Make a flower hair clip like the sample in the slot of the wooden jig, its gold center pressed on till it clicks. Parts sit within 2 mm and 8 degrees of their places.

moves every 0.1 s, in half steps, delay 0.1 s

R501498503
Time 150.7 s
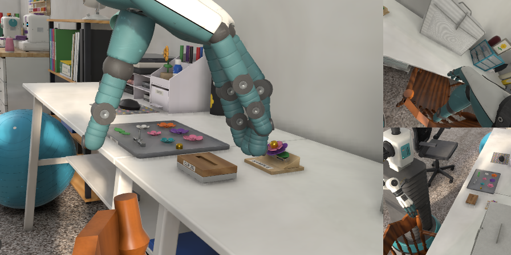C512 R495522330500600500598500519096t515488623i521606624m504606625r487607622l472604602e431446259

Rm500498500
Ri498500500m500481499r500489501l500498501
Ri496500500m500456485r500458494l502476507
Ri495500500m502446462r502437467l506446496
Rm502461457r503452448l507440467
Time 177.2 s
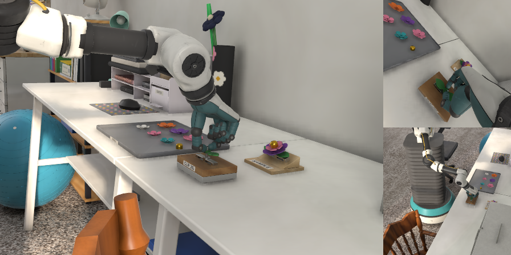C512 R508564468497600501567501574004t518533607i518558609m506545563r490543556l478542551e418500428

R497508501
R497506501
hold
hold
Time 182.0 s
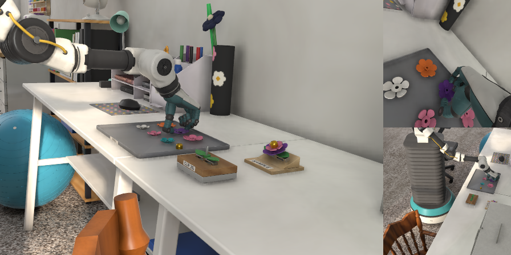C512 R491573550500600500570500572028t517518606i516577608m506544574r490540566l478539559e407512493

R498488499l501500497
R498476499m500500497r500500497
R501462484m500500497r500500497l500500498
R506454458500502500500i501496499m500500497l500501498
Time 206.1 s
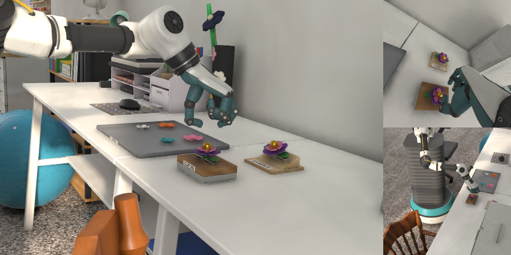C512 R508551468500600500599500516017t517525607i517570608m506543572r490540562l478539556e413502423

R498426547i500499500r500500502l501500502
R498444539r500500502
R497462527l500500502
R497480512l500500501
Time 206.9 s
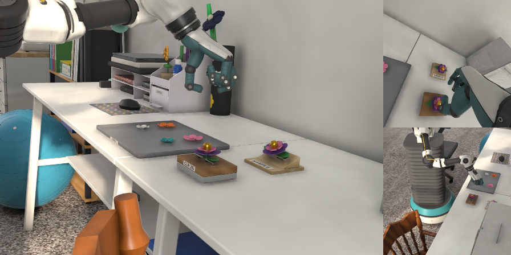C512 R508535477500600500599500516018t517524606i517569608m506543574r490540566l479539559e418500428

hold
hold
hold
hold
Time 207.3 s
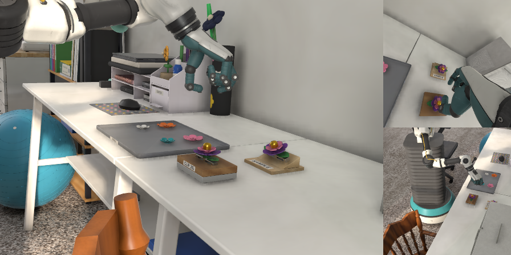C512 R508535477500600500599500516018t517524606i517569608m506543574r490540566l479539559e418500428

hold
hold
hold
hold
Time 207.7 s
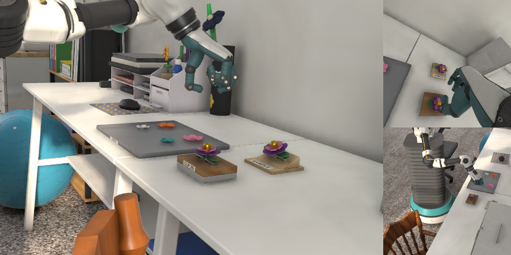C512 R508535477500600500599500516018t517524606i517569608m506543574r490540566l479539559e418500428

done
